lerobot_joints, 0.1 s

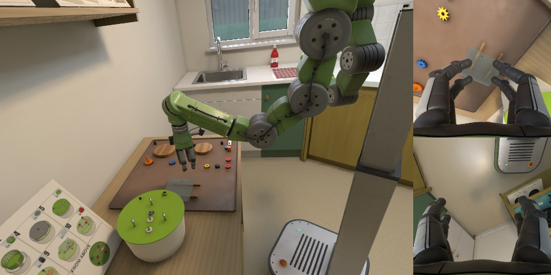R joints 48 -40 52 104 110 159 -28, 251 -384 138, 0 0 -100, 0 100 0, 126, tips 18 -74 147, 18 74 147, -18 74 147, -18 -74 147. L joints 24 5 30 80 113 155 56, 475 381 133, 0 1 -100, -84 54 1, 36, tips 18 26 146, 18 -26 147, -18 -27 147, -18 27 147. Torso joints 833. Base. Camera -73 861 647, 58 -65 -49, -79 -61 -12
{"right_j1.pos": 47.8, "right_j2.pos": -39.7, "right_j3.pos": 52.2, "right_j4.pos": 104.4, "right_j5.pos": 110.1, "right_j6.pos": 159.3, "right_j7.pos": -27.7, "right_grip.pos": 100, "right_thumb_x.pos": 18.4, "right_thumb_y.pos": -73.9, "right_thumb_z.pos": 146.7, "right_index_x.pos": 18.4, "right_index_y.pos": 73.7, "right_index_z.pos": 146.7, "right_middle_x.pos": -18.4, "right_middle_y.pos": 73.7, "right_middle_z.pos": 146.7, "right_ring_x.pos": -18.4, "right_ring_y.pos": -73.7, "right_ring_z.pos": 146.7, "left_j1.pos": 24.5, "left_j2.pos": 5.5, "left_j3.pos": 30.0, "left_j4.pos": 80.2, "left_j5.pos": 112.9, "left_j6.pos": 155.1, "left_j7.pos": 56.0, "left_grip.pos": 29, "left_thumb_x.pos": 18.4, "left_thumb_y.pos": 26.2, "left_thumb_z.pos": 146.4, "left_index_x.pos": 18.4, "left_index_y.pos": -26.2, "left_index_z.pos": 146.7, "left_middle_x.pos": -18.4, "left_middle_y.pos": -26.6, "left_middle_z.pos": 146.9, "left_ring_x.pos": -18.4, "left_ring_y.pos": 26.5, "left_ring_z.pos": 146.7, "t1.pos": 833.2, "forward.pos": 0.0, "left.pos": 0.0, "turn_left.pos": 0.0}

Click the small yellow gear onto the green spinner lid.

{"right_j1.pos": 47.8, "right_j2.pos": -39.7, "right_j3.pos": 52.2, "right_j4.pos": 104.4, "right_j5.pos": 110.1, "right_j6.pos": 159.3, "right_j7.pos": -27.7, "right_grip.pos": 100, "right_thumb_x.pos": 18.4, "right_thumb_y.pos": -73.8, "right_thumb_z.pos": 146.7, "right_index_x.pos": 18.4, "right_index_y.pos": 73.6, "right_index_z.pos": 146.7, "right_middle_x.pos": -18.4, "right_middle_y.pos": 73.6, "right_middle_z.pos": 146.7, "right_ring_x.pos": -18.4, "right_ring_y.pos": -73.6, "right_ring_z.pos": 146.7, "left_j1.pos": 18.5, "left_j2.pos": 7.3, "left_j3.pos": 21.4, "left_j4.pos": 85.6, "left_j5.pos": 116.5, "left_j6.pos": 151.9, "left_j7.pos": 76.6, "left_grip.pos": 29, "left_thumb_x.pos": 18.4, "left_thumb_y.pos": 26.2, "left_thumb_z.pos": 146.4, "left_index_x.pos": 18.4, "left_index_y.pos": -26.3, "left_index_z.pos": 146.7, "left_middle_x.pos": -18.4, "left_middle_y.pos": -26.9, "left_middle_z.pos": 146.9, "left_ring_x.pos": -18.4, "left_ring_y.pos": 26.8, "left_ring_z.pos": 146.7, "t1.pos": 833.2, "forward.pos": 0.0, "left.pos": 0.1, "turn_left.pos": 0.0}
